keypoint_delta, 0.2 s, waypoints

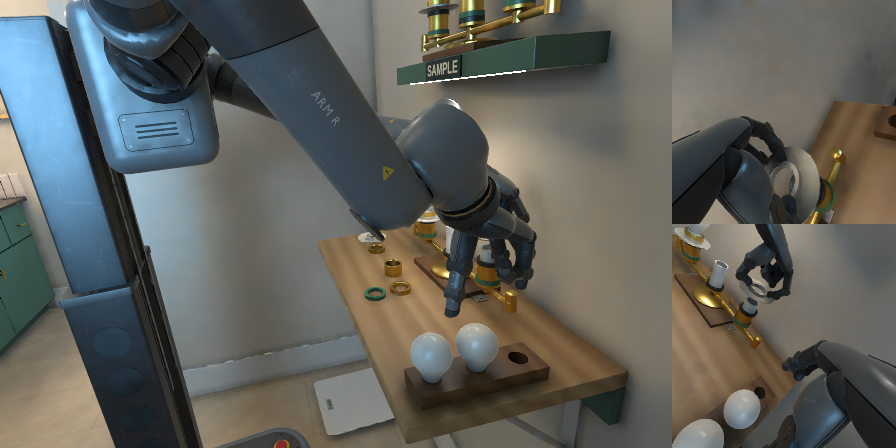R 169 253 425, -1 100 0, 85 0 53, 96, tips 17 -13 122, 29 107 123, 6 107 124, -13 40 67. L 265 266 655, -6 100 3, -95 -6 32, 23, tips 17 -19 108, 26 -73 109, 6 -45 63, -14 -43 57. Base. Camera 421, -3 33 94, 100 9 0

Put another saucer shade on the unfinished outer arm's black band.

R500500500t500500501i500500500m500500500r500500500 L500500500515501496486499505t501493498i499506498m500500501r500500500 B500500500
